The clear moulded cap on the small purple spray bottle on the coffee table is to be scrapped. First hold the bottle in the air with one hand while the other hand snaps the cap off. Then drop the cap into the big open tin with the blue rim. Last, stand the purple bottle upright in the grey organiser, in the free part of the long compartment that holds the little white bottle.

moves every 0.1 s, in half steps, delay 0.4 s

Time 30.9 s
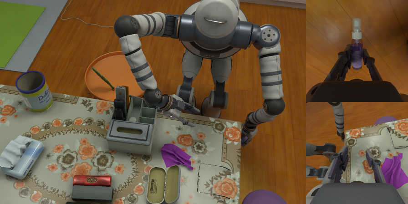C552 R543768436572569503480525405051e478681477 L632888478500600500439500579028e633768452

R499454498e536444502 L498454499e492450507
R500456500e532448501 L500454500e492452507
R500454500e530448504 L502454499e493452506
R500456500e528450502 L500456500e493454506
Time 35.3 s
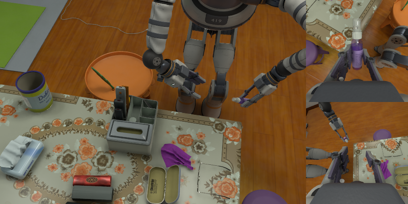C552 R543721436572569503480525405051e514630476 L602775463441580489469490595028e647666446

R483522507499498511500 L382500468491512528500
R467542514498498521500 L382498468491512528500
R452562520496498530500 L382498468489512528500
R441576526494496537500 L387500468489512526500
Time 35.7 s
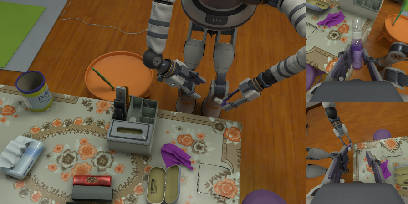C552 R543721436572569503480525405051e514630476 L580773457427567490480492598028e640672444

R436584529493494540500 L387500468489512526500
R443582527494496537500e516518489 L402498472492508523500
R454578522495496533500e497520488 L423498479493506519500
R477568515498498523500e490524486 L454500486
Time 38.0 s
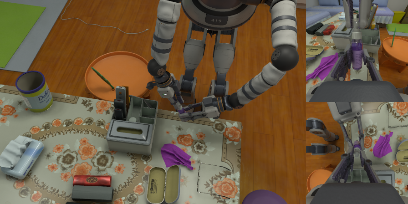C552 R527755445537593500477510403017e517640470 L535773445407536499499501600028e617691445

R482452501
R482456501
R485468500
R494484500
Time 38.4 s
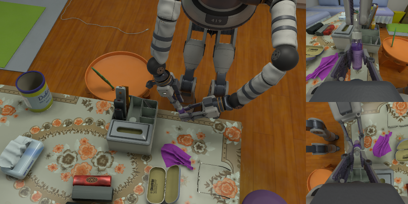C552 R526752445537593500477509403017e518639471 L535773445407536499499501600028e617691445

hold
R500500500
hold
R498500501
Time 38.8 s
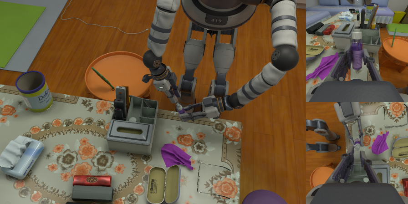C552 R523744445537593500477510403017e518633474 L535773445407536499499500600028e617691445

R485498504499498502500
R465496508500498506500
R434494517499496511500e479490506
R407492523498494515500e471488508
R387490529499492519500e467488509
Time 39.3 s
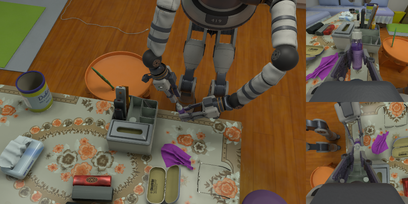C552 R522744445537593501477510403017e518633474 L535773445407536499499500600028e617691445

R380490531500490521500e471490508
R380490531500490523500e471494506
R377490529500490523500
R375490530500492523500
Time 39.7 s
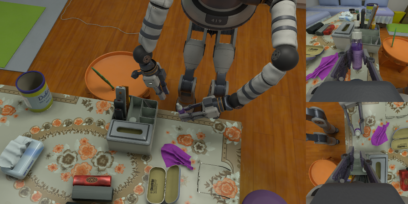C552 R508743448530595500480507402017e514631476 L535773445407536499499500600028e617691445

R378494531500492521500
R379498529498492523500e470514496
R377502529498490523500
R375504530498490523500
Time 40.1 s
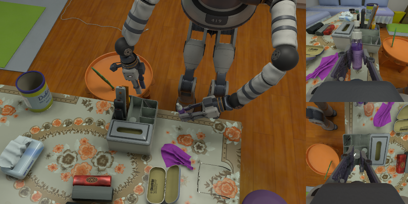C552 R484741454517599502485504401017e508629477 L535773445407536499499500600028e617691445

R375504530498490523500
R377504529498492523500e456524500
R377502529498492523500
R377502529500492521500
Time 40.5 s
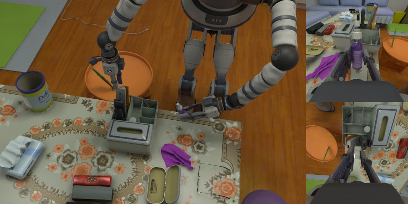C552 R461741460503600501490502400017e500631477 L535773445407536499499500600028e617691445

R375504530500490521500
R375504530498490523500
R375504530497490524500
R377502529497492524500e438526530
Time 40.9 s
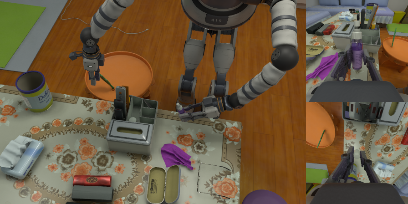C552 R437741466489599500496500400017e491636478 L535773445407536499499500600028e617691445

R377502527498492523500e437532533
R375504528498492523500
R377508527498490523500
R381522528498490523500
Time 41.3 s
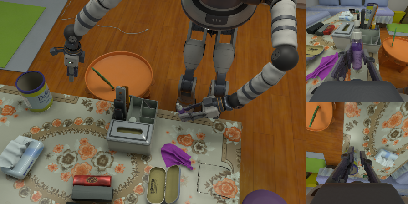C552 R413742472476597498502499400017e479641481 L535773445407536499499500600028e617691445

R389540526497490524500
R396554522496492522500
R402560520496492522500
R421550517497494518500
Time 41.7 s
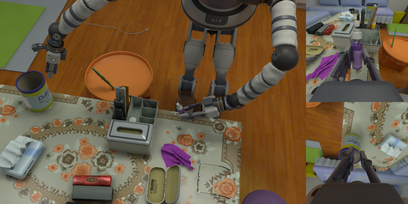C552 R389743478463593496508499400017e467649488 L535773445407536499499500600028e617691445

R446534514498494513500
R471516506498496509500
hold
hold
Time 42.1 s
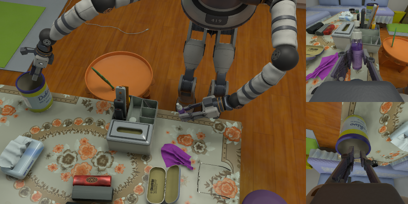C552 R370754483452587493514500401017e456667495 L535773445407536499499500600028e617691445

hold
hold
hold
R501502498
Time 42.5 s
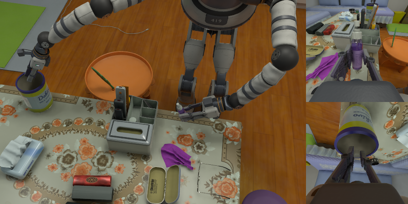C552 R364757484448585492516500401017e453676500 L535773445407536499499500600028e617691445

hold
hold
hold
R500500500500500500533
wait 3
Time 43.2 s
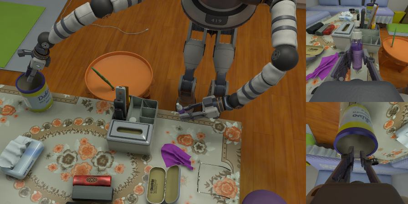C552 R365757484448585492516500401017e453676500 L535773445407536499499500600028e617691445

hold
hold
hold
hold
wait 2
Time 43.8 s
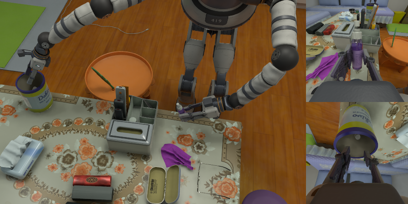C552 R365757484448585492516500401050e453676500 L535773445407536499499500600028e617691445

hold
hold
hold
hold
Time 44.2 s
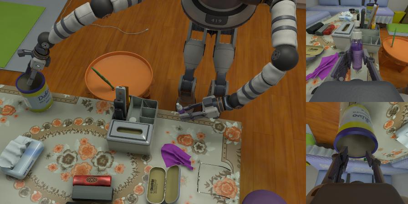C552 R365757484448585492516500401050e453676500 L535773445407536499499500600028e617691445

R512490499499502498500
R529478494499502496500
R554460484500504492500e523416471
R575448480501506489500e534398461
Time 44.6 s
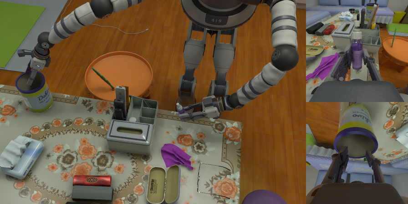C552 R365757484448585492516500401050e453676500 L535773445407536499499500600028e617691445

R593442477502508487500e550394458
R602446479504508486500
R610462476504508484500
R616478475504510484500
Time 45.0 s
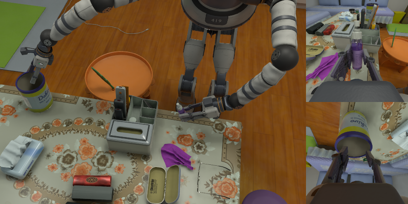C552 R372752482450586492514499401050e455668497 L535773445407536499499500600028e617691445

R619492472502510485500
R621498471502508485500
R623502471501508483500e570468467
R623502471503508482500e572474469
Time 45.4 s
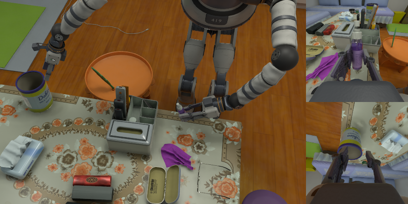C552 R392743477457590495509499400050e466649489 L535773445407536499499500600028e617691445

R625504470503508482500
R623502471502508485500
R625502470502508485500
R623502471502508485500
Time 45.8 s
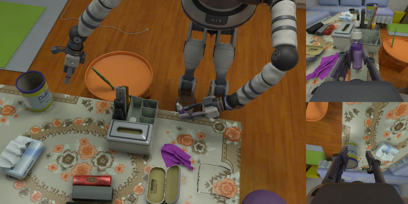C552 R415742472466594498503499400050e479640482 L535773445407536499499500600028e617691445

R623502471502508485500e580492483
R623502473501508483500e578490490
R623502471501508483500e577496492
R625504470503508482500e580498496
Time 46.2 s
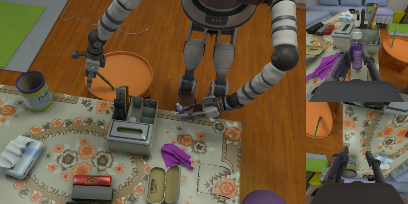C552 R439742466474597501498500400050e495636476 L535773445407536499499500600028e617691445

R627504470502508485500e577498500
R623504471502508485500e559490508
R623506471501510483500e541486511
R623510471503510480500e526488511
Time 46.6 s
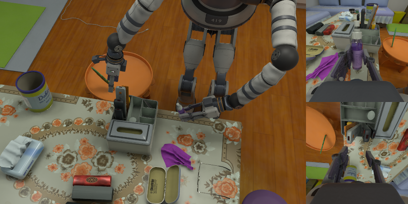C552 R462743460484599502492501400050e511634474 L535773445407536499499500600028e617691445

R625514470503510480500e515490508
R625516470501510481500e512496505
R622516469501510481500e506500500
R621520471501510481500e503506497
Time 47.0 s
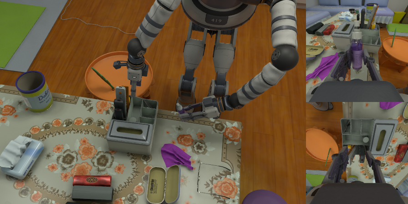C552 R486743455493600504486503401050e524633475 L535773445407536499499500600028e617691445

R609526475501508483500e500514492
R593534477500506485500e504526486
R568542482499504490500e496532480
R547548489e491538478
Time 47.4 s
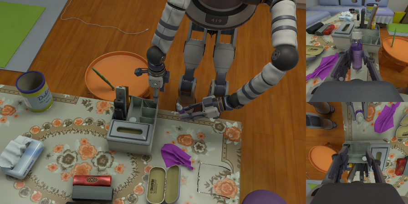C552 R509746449505600506481507402050e528632476 L535773445407536499499500600028e617691445

R529542492499502496500
R519532494
R509514495
hold
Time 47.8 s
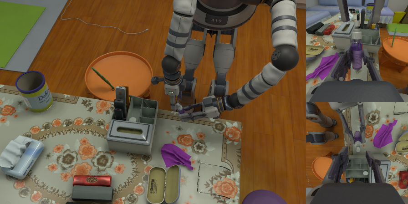C552 R525753445512599506477509403050e529636474 L535773445407536499499500600028e617691445

R500500500
hold
hold
R500500500500500500460
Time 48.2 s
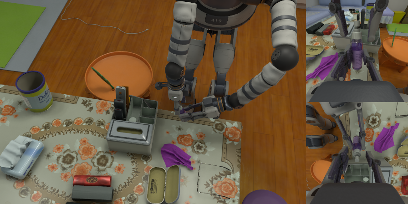C552 R529759444513599506477509403050e529642471 L535773445407536499499500600028e617691445

R500500500500500500460
R500500500500500500460
R500500500500500500460
R500500500500500500467
hold
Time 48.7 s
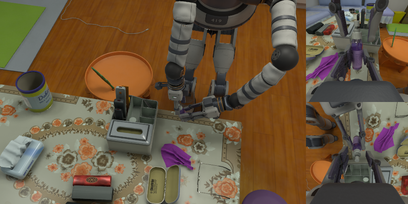C552 R529759444514599505477509403050e528641471 L535773445407536499499500600028e617691445

hold
hold
hold
hold
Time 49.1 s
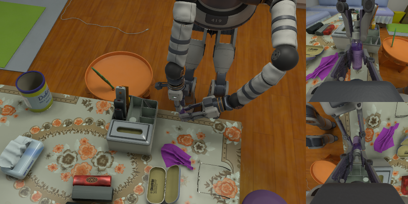C552 R529759444514599505477509403020e528641471 L535773445407536499499500600028e617691445

L500500500500500500540
L500500500500500500540
L500500500500500500540
L500500500500500500540
L500500500500500500540
L500500500500500500525
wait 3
